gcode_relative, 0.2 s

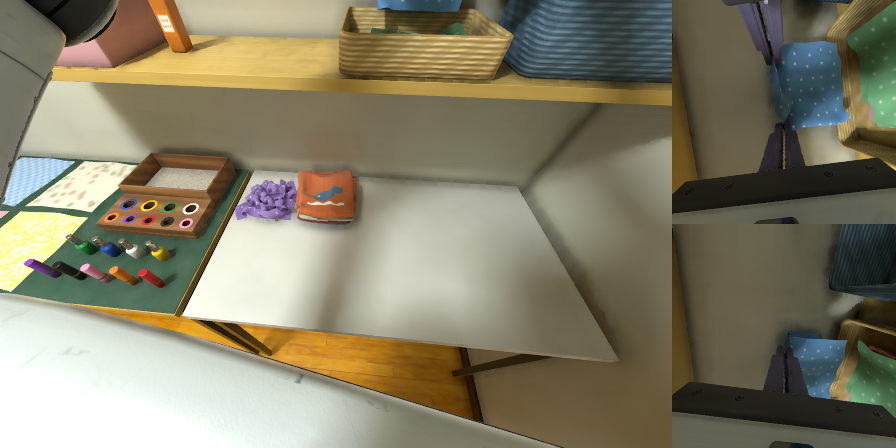R 783 -47 1410, 94 24 -26, -25 -4 -97, 4. L 767 82 1409, 96 -5 -26, -26 -4 -96, 5. Base. Head 14 52. Camera 143 18 1361, 60 15 -79, 24 -97 0

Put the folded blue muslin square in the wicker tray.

T1 G91 G1 X0.5 Y0.3 Z-2.5 A-0.1 B0.5 C0.0 S2.1
T2 G91 G1 X0.5 Y0.1 Z-2.6 A-0.1 B0.3 C0.0 S3.0
